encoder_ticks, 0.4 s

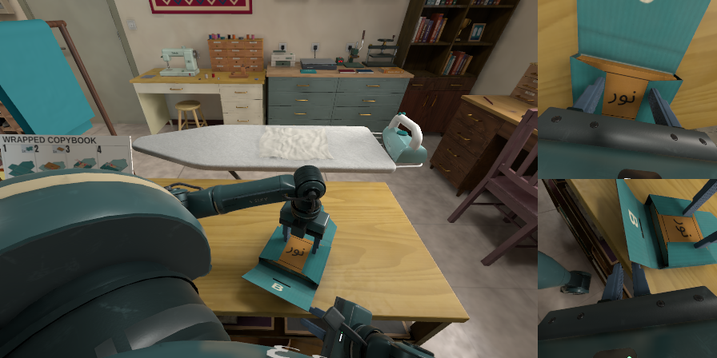R joints 66 20 -110 116 -151 32 4, 278 123 28, 7 75 -66, 87 28 41, 15. L joints 32 46 -41 111 -124 102 61, 406 247 36, 0 0 -100, 28 -96 0, 71. Torso joints 418. Base. Head 44 38. Camera 89 59 538, 56 55 -62, 70 -72 0
2803,2271,792,3365,332,2417,2096,15,2412,2569,1585,3307,635,3210,2737,71,418,0,0,2048,2551,2484

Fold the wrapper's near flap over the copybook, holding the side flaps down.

2610,2295,945,3356,169,2482,1920,43,2402,2566,1578,3294,626,3192,2733,71,418,0,0,2048,2551,2484
